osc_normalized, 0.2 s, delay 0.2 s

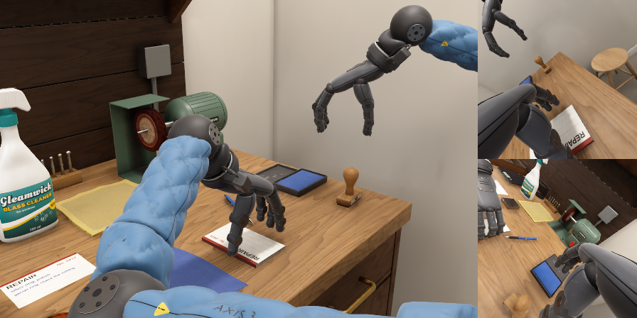R 559 -300 155, 0 0 -100, 94 34 0, 73, tips 16 2 124, 28 91 124, 6 91 125, -17 92 121. L 554 -24 31, 0 -2 -100, 1 100 -2, 90, tips 17 7 124, 28 -100 125, 6 -100 125, -17 -100 121. Camera 108 479 424, 65 -68 -36, -73 -69 -2

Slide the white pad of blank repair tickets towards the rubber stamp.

[0.000, 0.000, 0.000, 0.000, 0.000, 0.000, -0.52, 0.000, 0.000, 0.000, 0.000, 0.000, 0.000, 0.000, 0.000, 0.000, 0.000, 0.000, 0.000, 0.002, -0.001, -0.019, 0.000, 0.000, 0.000, -0.86, 0.000, 0.000, 0.000, 0.000, 0.000, 0.000, 0.000, 0.000, 0.000, 0.000, 0.000, 0.000]
